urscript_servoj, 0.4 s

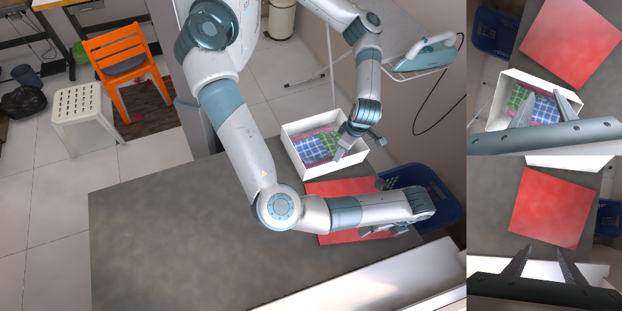R joints 56 44 -65 77 -110 83 84, 656 -371 142, -2 6 -100, 82 57 2, 68. L joints 65 -1 -92 82 67 -90 63, 514 -115 144, -4 7 -100, -37 -93 -5, 49. Torso joints 830. Base. Camera 383 -759 1048, -24 48 -85, 94 34 -7
servoj([0.9738, 0.7706, -1.1414, 1.3378, -1.9162, 1.4536, 1.4599]) # right
rq_move(120) # right
servoj([1.1347, -0.0154, -1.5989, 1.4374, 1.1674, -1.5642, 1.0962]) # left
rq_move(158) # left
set_torso([0.830])
set_base([0.000, 0.000, 0.0000])

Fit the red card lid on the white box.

servoj([0.9625, 0.7693, -1.1368, 1.3090, -1.9522, 1.4428, 1.5897]) # right
rq_move(114) # right
servoj([1.1531, -0.0185, -1.6299, 1.4107, 1.1648, -1.4945, 0.7628]) # left
rq_move(146) # left
set_base([0.000, 0.000, -0.0001])
